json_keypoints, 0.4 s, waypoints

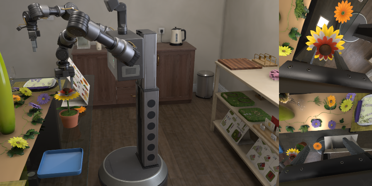R 621 -160 434, 0 0 -100, 0 -100 0, 110. L 451 187 255, 0 0 -100, -99 -11 0, 58. Base. Camera 460 1817 833, -26 -89 -37, -96 28 -1
{"right": {"points": [621.5, -159.8, 554.3, 621.4, -94.9, 434.3, 621.3, -224.9, 434.3]}, "left": {"points": [450.6, 187.2, 375.4, 412.0, 183.2, 255.4, 489.1, 191.6, 255.4]}, "base": [0.0, 0.0, 0.000]}

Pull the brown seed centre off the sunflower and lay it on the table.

{"right": {"points": [621.5, -160.1, 554.3, 621.4, -95.1, 434.3, 621.4, -225.1, 434.3]}, "left": {"points": [450.5, 187.1, 364.6, 412.0, 183.1, 244.6, 489.1, 191.4, 244.7]}}
